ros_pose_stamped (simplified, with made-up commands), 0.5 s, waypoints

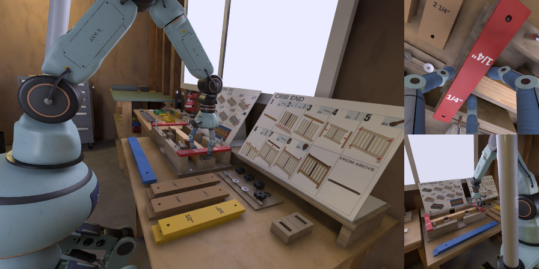R 429 1 80, 1 -1 -100, -1 100 -1, 59, tips 0 -38 147, 32 19 146, -32 19 147. Base. Camera 88 -610 340, 45 85 -28, 89 -45 8
pose: {position: {x: 0.4289, y: 0.0006, z: 0.0802}, orientation: {x: -0.006, y: 1.000, z: -0.005, w: 0.003}}
gripper: {position: 0.0591}
thumb: {thumb_x: 0.0000, thumb_y: -0.0385, thumb_z: 0.1470}
index: {index_x: 0.0316, index_y: 0.0193, index_z: 0.1464}
middle: {middle_x: -0.0317, middle_y: 0.0193, middle_z: 0.1465}
base: {forward: 0.0000, left: 0.0000, turn_left: 0.000}

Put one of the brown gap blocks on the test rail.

pose: {position: {x: 0.3959, y: -0.0435, z: 0.1074}, orientation: {x: -0.006, y: 1.000, z: -0.005, w: 0.003}}
gripper: {position: 0.0885}
thumb: {thumb_x: 0.0000, thumb_y: -0.0524, thumb_z: 0.1464}
index: {index_x: 0.0452, index_y: 0.0261, index_z: 0.1463}
middle: {middle_x: -0.0454, middle_y: 0.0262, middle_z: 0.1464}
